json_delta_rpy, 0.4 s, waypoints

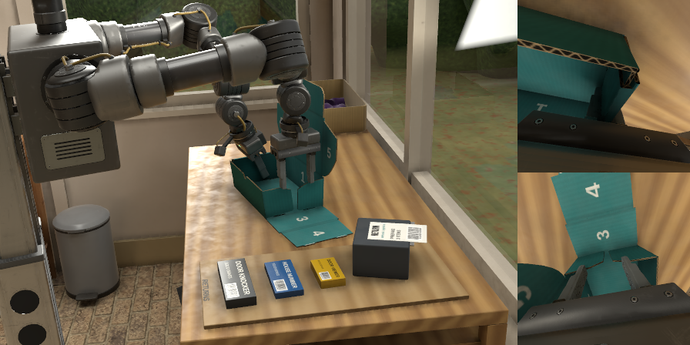R 544 -113 88, 0 0 -100, -100 -5 0, 63. L 538 119 27, 38 1 -93, -4 100 0, 10. Base. Camera 4 -1458 697, 29 88 -37, 94 -33 -6

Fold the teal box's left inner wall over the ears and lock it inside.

{"right": {"position": {"x": -2.0, "y": -1.4, "z": -7.7}, "rotation": {"roll": -0.3, "pitch": 0.8, "yaw": 0.0}, "grip": 0.59}, "left": {"position": {"x": 1.5, "y": 0.5, "z": -19.3}, "rotation": {"roll": 0.0, "pitch": 0.3, "yaw": 0.2}, "grip": 0.06}}
